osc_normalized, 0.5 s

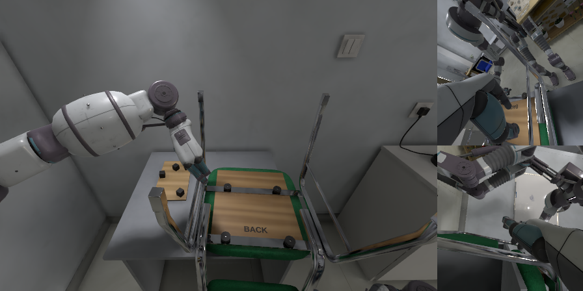R 441 -319 697, 62 69 -37, -61 72 33, 0, tips 83 118 98, 33 101 130, 7 105 137. L 649 58 990, 14 -31 -94, 90 44 -1, 22, tips 22 -29 153, 22 -87 155, 8 -54 92. Base. Head 0 35. Camera 227 0 1400, 81 0 -58, 0 -100 0

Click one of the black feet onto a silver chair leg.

[0.000, 0.000, 0.000, 0.000, 0.000, 0.000, 1.00, 0.000, 0.000, 0.000, 0.000, 0.000, 0.000, 0.000, 0.000, 0.000, 0.385, 0.458, -0.247, -0.005, -0.001, 0.365, 0.64, 0.000, 0.000, 0.000, 0.000, 0.000, 0.000, 0.000, 0.000, 0.000, 0.000, 0.000, 0.000, 0.000, 0.000]
